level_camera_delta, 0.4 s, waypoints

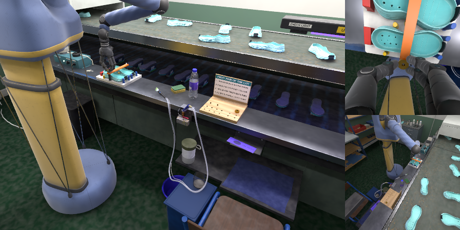R -493 697 1697, -1 100 -1, 90 1 -43, 17, tips 0 -21 177, 15 18 178, -15 19 178. Base. Camera 1562, 0 55 83, 100 -1 0

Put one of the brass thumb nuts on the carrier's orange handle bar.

R502500502499592499485t500508497i500495498m500496499 B500500500
